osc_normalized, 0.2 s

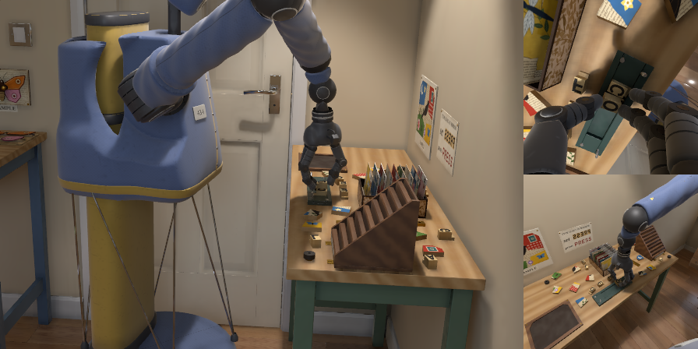R 542 -69 874, 5 7 -100, -84 -54 -8, 32, tips 0 -24 177, 15 38 178, -15 22 180. Base. Camera 824 -1874 1414, -24 93 -28, 97 26 3

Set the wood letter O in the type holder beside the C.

[-0.003, -0.003, -0.033, 0.000, 0.000, 0.000, 0.78, 0.000, 0.000, 0.000, 0.000, 0.000, 0.000, 0.000, 0.000, 0.000, 0.000, 0.000, 0.000]
